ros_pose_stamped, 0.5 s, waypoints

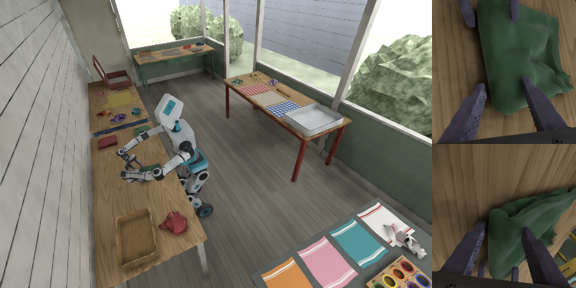R 472 -61 34, -47 44 -76, -85 1 53, 56. L 468 57 34, -50 -35 -80, -85 0 53, 56. Base. Camera 386 1572 1506, -32 -70 -64, -89 45 -5
right_pose: {position: {x: 0.4721, y: -0.0606, z: 0.0343}, orientation: {x: 0.614, y: -0.710, z: -0.344, w: 0.037}}
right_gripper: {position: 0.0563}
left_pose: {position: {x: 0.4683, y: 0.0572, z: 0.0337}, orientation: {x: 0.705, y: -0.633, z: -0.072, w: 0.312}}
left_gripper: {position: 0.0561}
base: {forward: 0.0000, left: 0.0000, turn_left: 0.000}

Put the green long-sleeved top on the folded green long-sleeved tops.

right_pose: {position: {x: 0.4664, y: -0.0607, z: 0.0281}, orientation: {x: 0.614, y: -0.707, z: -0.348, w: 0.045}}
right_gripper: {position: 0.0463}
left_pose: {position: {x: 0.4628, y: 0.0572, z: 0.0274}, orientation: {x: 0.703, y: -0.632, z: -0.079, w: 0.318}}
left_gripper: {position: 0.0460}
base: {forward: -0.0002, left: -0.0001, turn_left: 0.000}
